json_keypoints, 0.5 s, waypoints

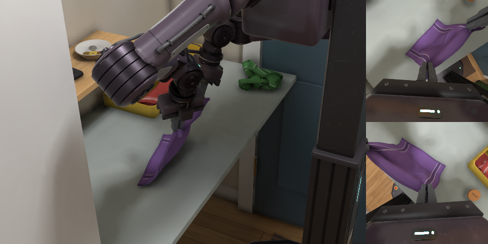R 321 -35 163, 20 26 -95, 78 -63 -1, 4. L 290 135 184, 27 -20 -94, -61 -79 0, 4. Base. Camera -323 1167 995, 42 -72 -55, -88 -48 -3
{"right": {"points": [297.6, -65.9, 276.9, 311.8, -27.7, 163.4, 330.5, -42.9, 163.1]}, "left": {"points": [258.3, 159.4, 297.4, 283.2, 125.5, 184.4, 297.7, 144.2, 184.5]}, "base": [0.0, 0.0, 0.000]}

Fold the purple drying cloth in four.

{"right": {"points": [280.0, -70.7, 339.3, 294.8, -38.3, 224.0, 312.3, -56.0, 224.0]}, "left": {"points": [270.2, 148.7, 356.0, 286.3, 117.8, 240.6, 302.7, 136.3, 240.5]}, "base": [0.2, -0.1, -0.001]}
